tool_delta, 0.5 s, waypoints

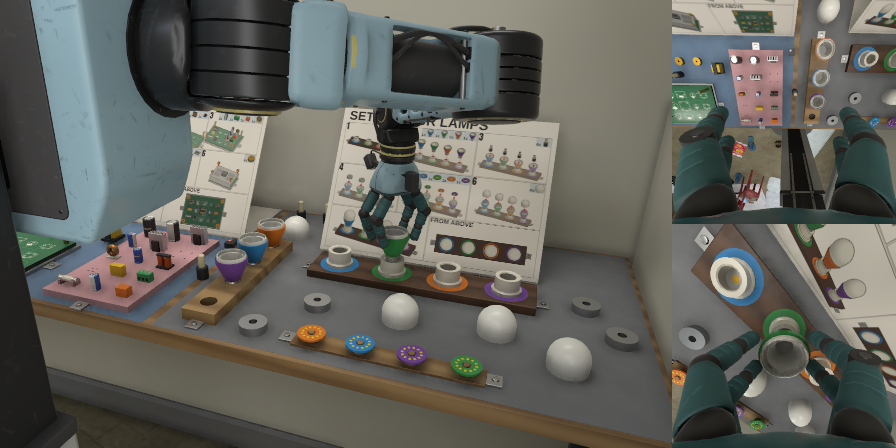R 105 377 888, 0 100 0, 86 0 51, 49, tips 18 -33 131, 19 33 131, -19 33 131, -19 -33 131. L -264 146 937, 0 100 0, 94 0 -33, 112, tips 19 66 131, 19 -66 131, -19 -66 131, -19 66 131. Base. Camera 469, 0 38 93, 100 -1 0

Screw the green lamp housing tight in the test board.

R500500500500500500472t500518496i500474493m500474493r500527493 L500500500 B500500500
